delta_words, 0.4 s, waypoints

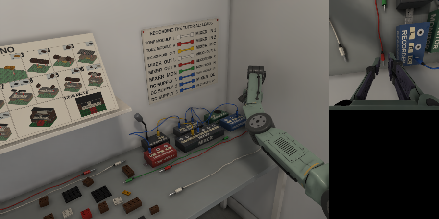R 404 614 1123, 1 100 9, -45 -8 89, 20. Base. Camera 706, -3 43 90, 100 8 0

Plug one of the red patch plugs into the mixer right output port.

R right 6 down 71 away 3 ccw 5 tipright 4 close 1 B500500500
